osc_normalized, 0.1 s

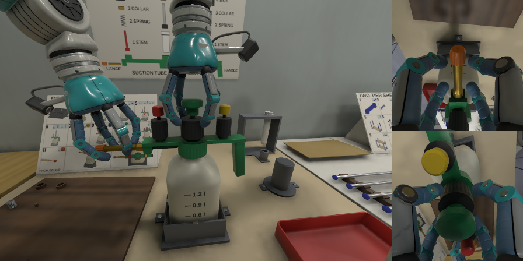R 352 -205 254, -1 0 -100, 2 100 0, 51, tips 0 -33 123, 32 0 123, 0 32 123, -32 0 123. L 427 -86 198, -14 -21 -97, 96 21 -19, 40, tips 0 27 123, 26 0 123, 0 -26 123, -26 0 123. Base. Head -38 20. Camera 151 -57 315, 75 -58 -33, -61 -79 0

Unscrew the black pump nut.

[0.000, 0.000, 0.000, 0.000, 0.000, 0.000, 0.21, 0.000, 0.013, -0.001, -0.015, 0.000, -0.001, 0.000, -0.015, -0.001, 0.015, 0.000, -0.001, 0.000, 0.000, 0.000, 0.000, 0.000, 0.000, 0.40, 0.000, -0.010, -0.003, -0.014, 0.000, 0.000, 0.000, 0.014, 0.000, 0.013, 0.000, 0.000, 0.000, 0.000, 0.000, 0.000, 0.000]
